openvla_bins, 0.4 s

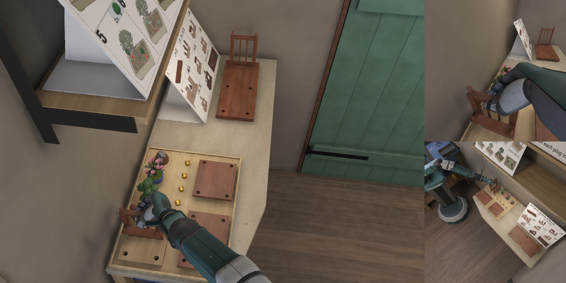R -202 199 1099, -69 39 62, 13 -77 63, 10, tips 15 33 125, 21 57 126, 4 58 125. Base. Camera 2010, 0 -63 -77

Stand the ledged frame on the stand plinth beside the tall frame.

128 125 125 128 128 128 0 128 128 128 128 128 128 128 128 128 128 128 128
